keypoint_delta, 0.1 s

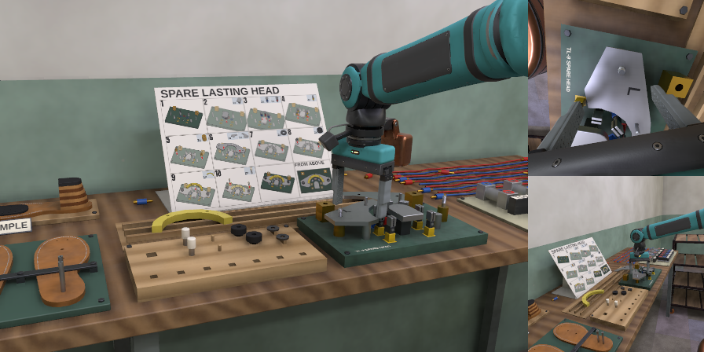R 188 323 934, 0 100 0, -70 0 71, 91. Base. Camera 379, 0 28 96, 100 -2 0

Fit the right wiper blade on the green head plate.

R509473521517500519485501479 B500500500
